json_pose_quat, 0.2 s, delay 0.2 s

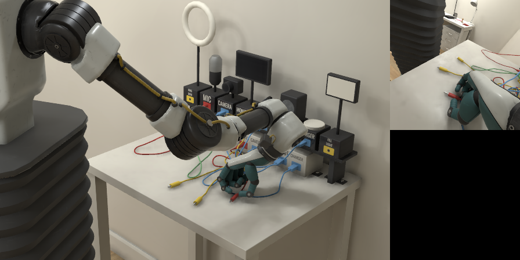R 322 -445 7, -33 6 -94, 18 98 0, 8, tips 17 30 106, 18 64 107, 7 43 74, -10 40 66, -21 39 59. Base. Camera -1012 -816 809, 86 31 -41, 34 -94 1
{"arm": {"position": [0.322, -0.445, 0.007], "rotation": [0.168, -0.088, -0.982, -0.014], "gripper": 0.008, "thumb": [0.017, 0.030, 0.106], "index": [0.018, 0.064, 0.107], "middle": [0.007, 0.043, 0.074], "ring": [-0.010, 0.040, 0.066], "little": [-0.021, 0.039, 0.059]}, "base": [0.000, 0.000, 0.000]}

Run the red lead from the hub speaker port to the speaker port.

{"arm": {"position": [0.323, -0.445, -0.006], "rotation": [0.165, -0.088, -0.982, -0.013], "gripper": 0.010, "thumb": [0.017, 0.029, 0.106], "index": [0.018, 0.065, 0.108], "middle": [0.006, 0.043, 0.075], "ring": [-0.010, 0.040, 0.067], "little": [-0.021, 0.039, 0.060]}}
